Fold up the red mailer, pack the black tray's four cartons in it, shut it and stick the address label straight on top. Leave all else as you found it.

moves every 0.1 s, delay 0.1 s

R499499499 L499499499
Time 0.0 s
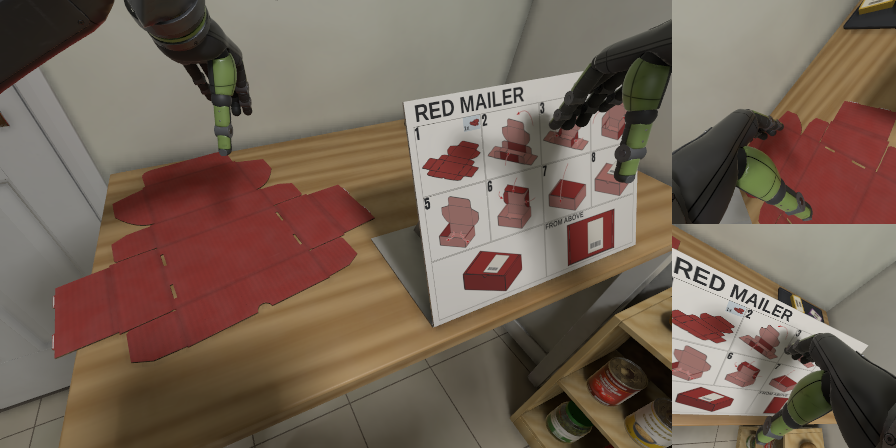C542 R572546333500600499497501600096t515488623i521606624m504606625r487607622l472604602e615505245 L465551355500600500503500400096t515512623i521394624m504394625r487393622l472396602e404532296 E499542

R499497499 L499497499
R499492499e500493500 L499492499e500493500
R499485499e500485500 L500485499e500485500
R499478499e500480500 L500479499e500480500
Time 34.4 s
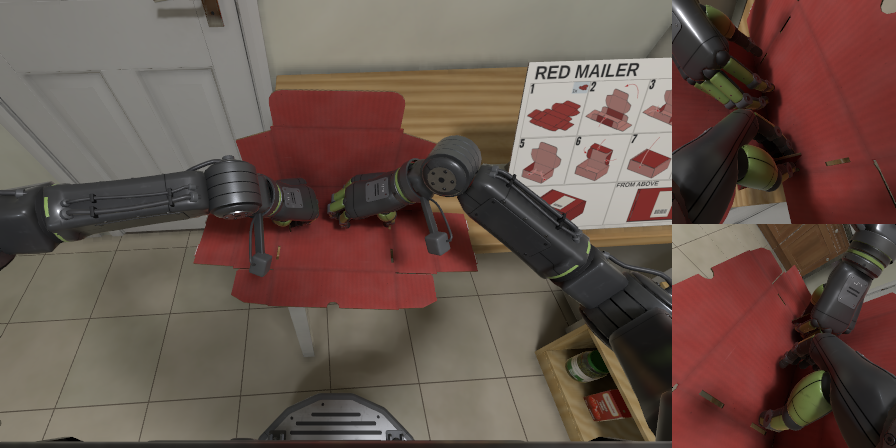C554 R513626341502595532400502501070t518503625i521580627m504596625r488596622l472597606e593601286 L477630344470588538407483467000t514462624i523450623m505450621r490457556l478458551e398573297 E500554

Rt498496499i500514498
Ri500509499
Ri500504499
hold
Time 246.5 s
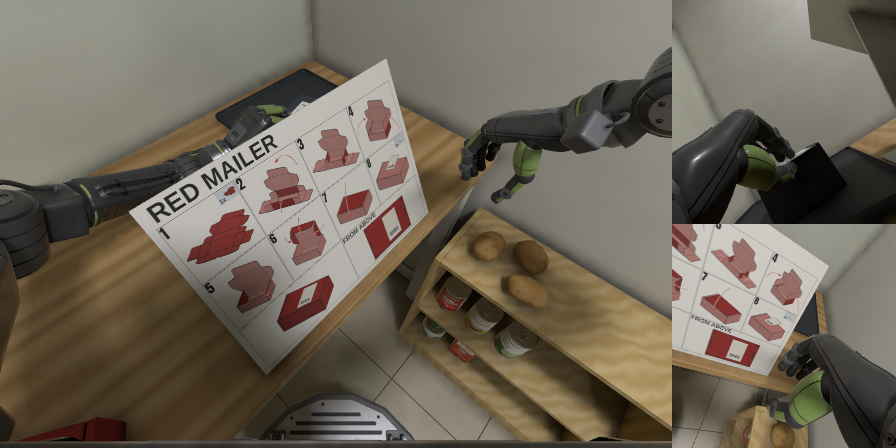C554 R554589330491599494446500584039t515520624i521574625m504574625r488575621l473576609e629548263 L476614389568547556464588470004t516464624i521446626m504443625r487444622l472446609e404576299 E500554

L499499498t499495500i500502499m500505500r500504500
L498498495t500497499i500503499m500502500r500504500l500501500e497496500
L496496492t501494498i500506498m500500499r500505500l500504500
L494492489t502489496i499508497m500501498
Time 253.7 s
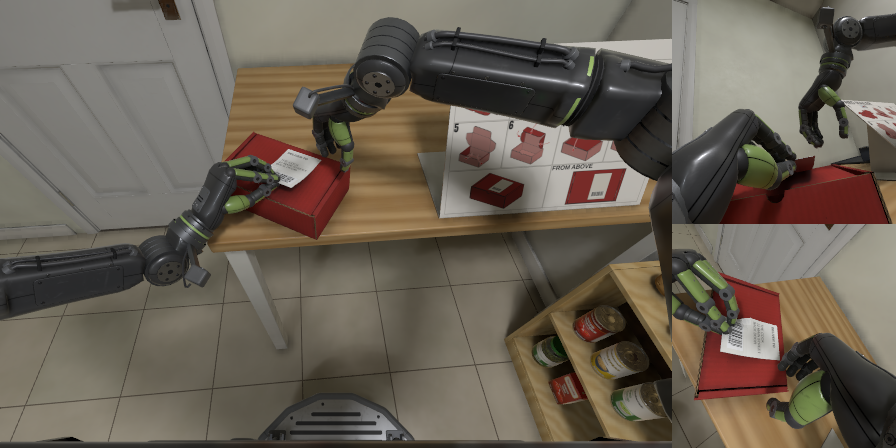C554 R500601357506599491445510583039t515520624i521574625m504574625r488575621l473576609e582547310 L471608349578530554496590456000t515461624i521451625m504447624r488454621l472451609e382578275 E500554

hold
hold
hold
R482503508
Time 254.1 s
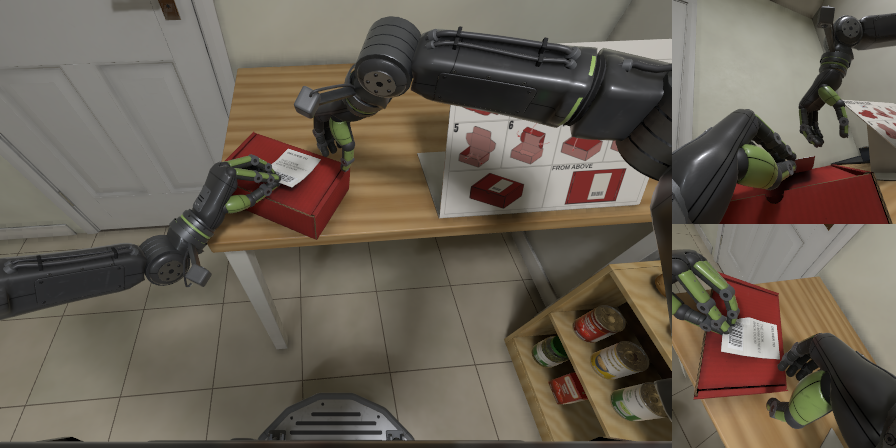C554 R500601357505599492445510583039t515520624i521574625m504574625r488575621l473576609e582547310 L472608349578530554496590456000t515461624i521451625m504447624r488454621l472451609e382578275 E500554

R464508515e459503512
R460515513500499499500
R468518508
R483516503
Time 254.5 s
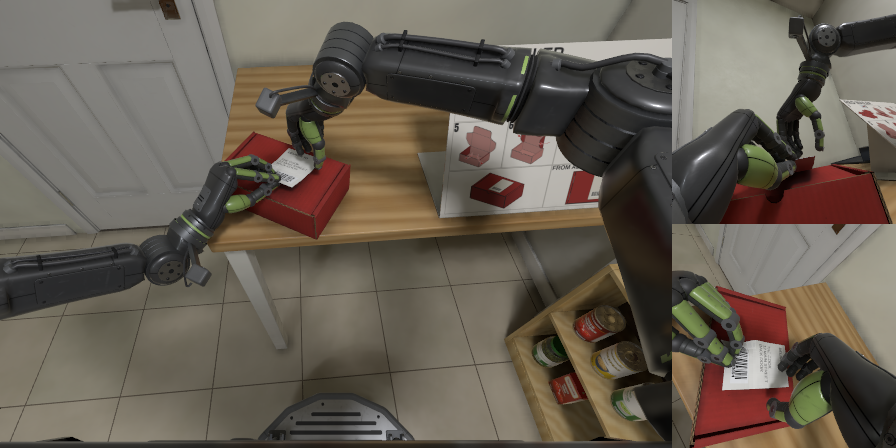C554 R487606362507599491444511582039t515520624i521574625m504574625r488575621l473576609e569549314 L472608349578530554496590456000t515461624i521451625m504447624r488454621l472451609e382578275 E500554

R497512500
R502510499 Li499505498m501504498r500502499
R502510499
R501507499
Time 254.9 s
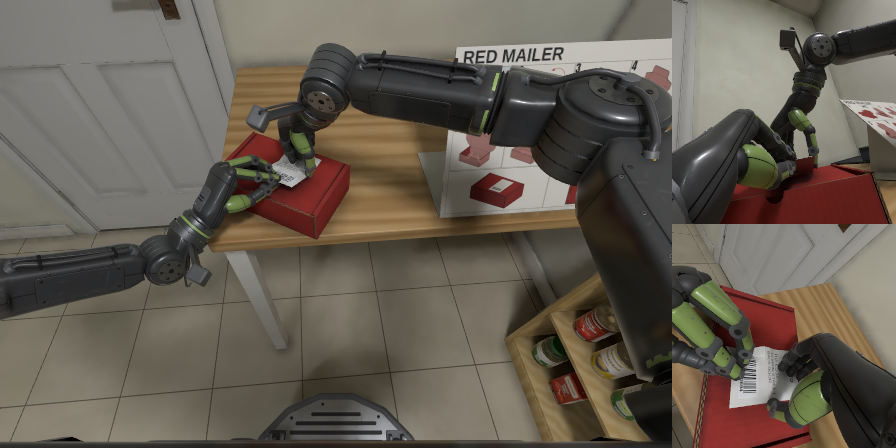C554 R484611363506599492444510582038t515520624i521573625m504573625r488575621l473576609e564553314 L472608349578531554496590456000t515461624i521451625m504448624r488454621l472451609e382578275 E500554

Rm500501501
Rt500500501
Ri500503501m500502501
Lt503491497i500503499m500502499
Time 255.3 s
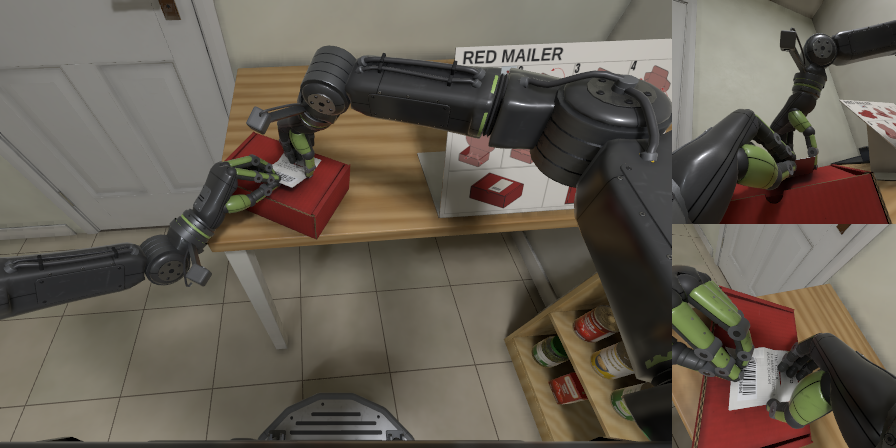C554 R483611363505600493444509582038t515519624i521572625m504572625r488575621l473576609e564553315 L472608350578530554496590456000t515461624i521451625m505448624r487454621l472451609e382578275 E500554

R502508499i501504501m500503501 L500497500t501497499i500501500m500501500r500501500
R502509499499499499500 L501496501t500501500i500499500m500499500r500499500l500499500
R502509499i501505501m500504502 L501496501t500503500i500497501m500497500r500496500l500496500
Ri500506501 L500496501t500505500i500495501m500494500r500494500l499495500
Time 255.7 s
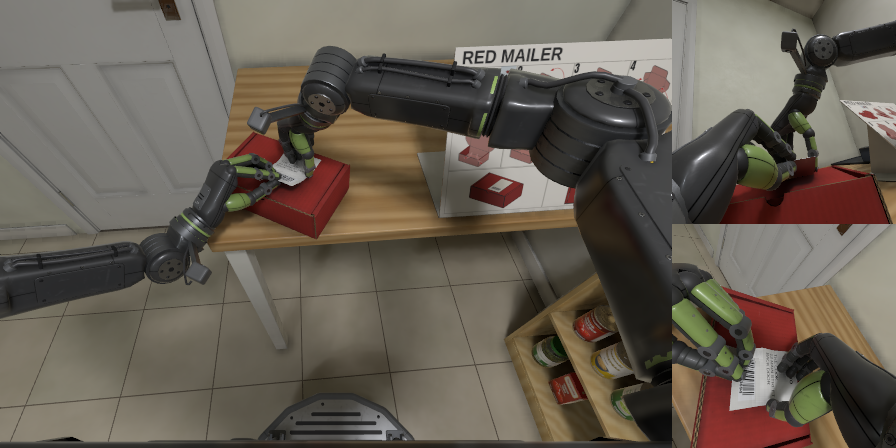C554 R483611364505600493443509582037t515519625i521571625m504572625r488575621l473576609e564553315 L472607350578530554496590456000t515462624i521450625m505447624r487454621l472450609e382578276 E500554

R502509498m500505502 L500496501t500514500i499482501m500487501r499483501l499482501
Rt500501499i500508501m500506502 L501496501t500514499i500484500r500484501l500486501
R502509498 L501496501t500513499i500490499r501490500l501488500
Ri501509502m500507502 L501496501i500496498m500497500r501493500
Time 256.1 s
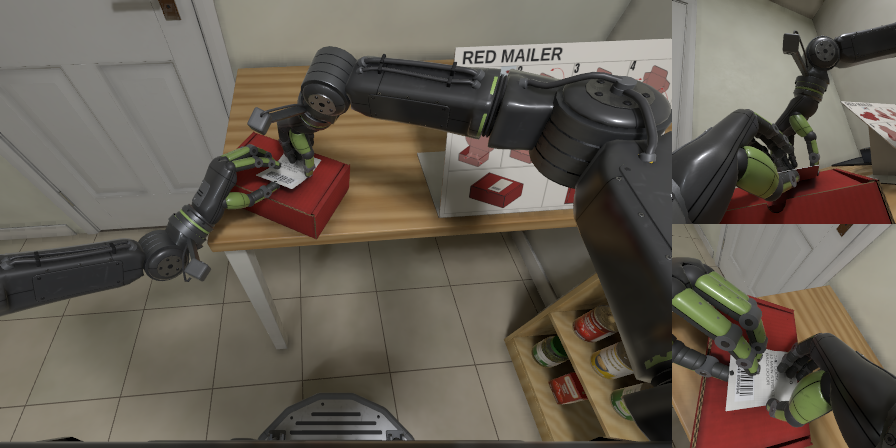C554 R483611364505600493443508582036t515520624i521571625m504571625r488575621l473576609e564554315 L472606351578530554496590456026t514476624i521434626m504435625r487437622l471434610e382577276 E500554

Rm500508502 Li500499499r500496500l501497500
Ri501510502 L500499499t502501500
Ri500511501 L498499496t502499500
Rm499507502 L497499492t502497500
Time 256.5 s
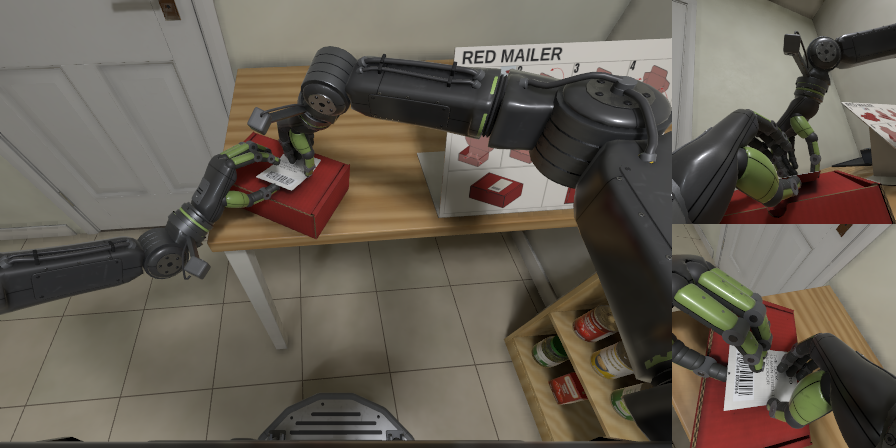C554 R483611364505600493443508582036t515520624i521571625m504573625r488575621l473576609e564553315 L472605351578530554496590456034t514482624i521433625m504433625r487432621l472430610e382577276 E500554

Ri500512501 L495499488t503495500
Ri500513502m499508503 L493498485500500500500t504495500
L491497479t506495500
L490498479t502495500
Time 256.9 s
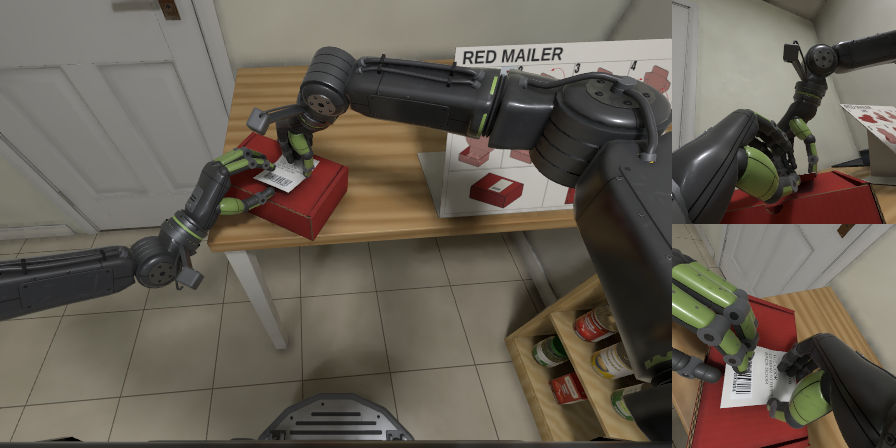C554 R483611363505600493443508582038t515520624i521572625m504574625r488575621l473576609e564553315 L469604346578530555496590456029t515478624i521433625m504433625r487432621l472430610e380577273 E500554

Ri500512501 L495500488t499497500
Rm500506502
hold
hold
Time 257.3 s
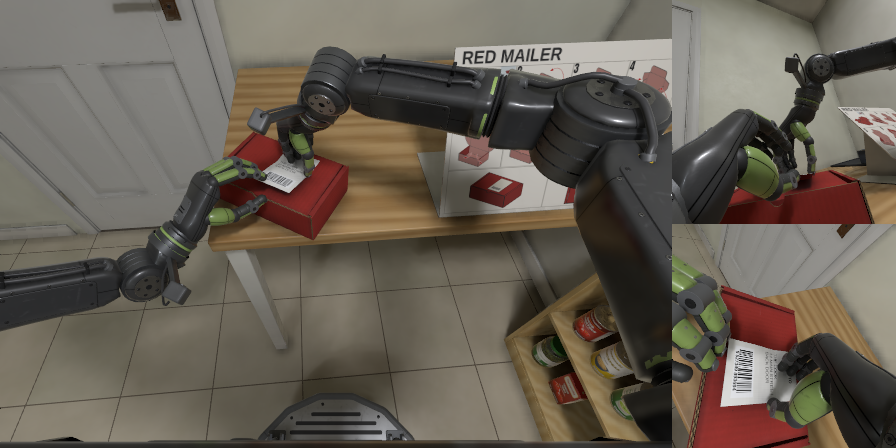C554 R483611364505600494443508582039t515520624i521573626m504575625r488575621l473576609e564554315 L467604342578530555496590456026t515474624i521433625m504433625r487432621l472430610e377575269 E500554

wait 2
Ri501512500m501505502 L501500502
L501501502
hold
Ri500510500
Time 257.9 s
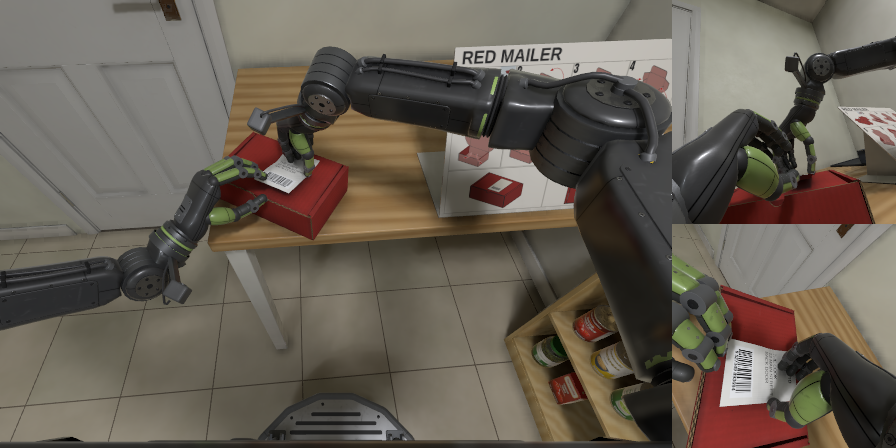C554 R483611364505600494443508582039t515520624i521575625m504575625r488575621l473576609e564554315 L467605342578530555496590456026t515474624i521433625m504433625r487432621l472430610e377575269 E500554

Ri500509500
hold
Ri500506501m499505502
R503507499i499505501 L498498502t500502500i500497500m500497500r500497500l500497500
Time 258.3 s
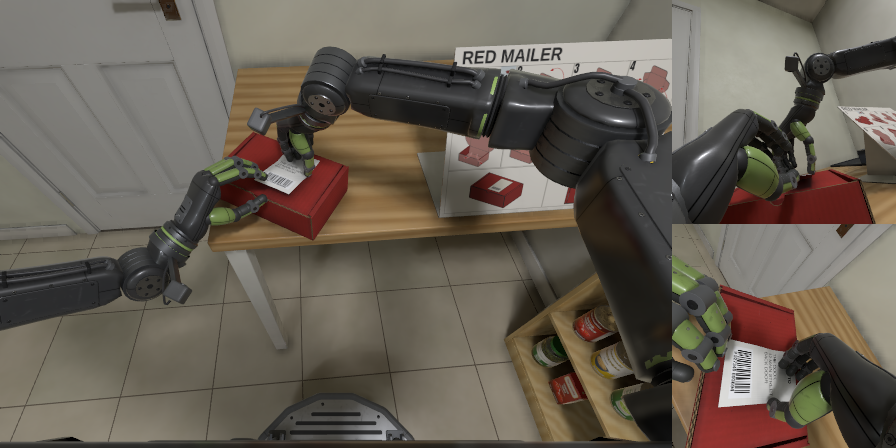C554 R483611364505600494443508582040t515520624i522578625m505574625r488575621l473576609e564553315 L467605342578530555496590456026t515474624i521433625m504433625r487432621l472430610e377575269 E500554

R502493499498502499500i499504501 L483493506500502500500
R500480497498503499500e496485500 L467487509500504500500t500505500i500495500m500495500r500495500l500495500e490479491
R492479485i500497500m500501500 L462485510500504500500i500497500r500497500
R488490472499501499500i500493500m500496499 L464485509500504500500t500505500i500496500m500495500r500495500l500495500
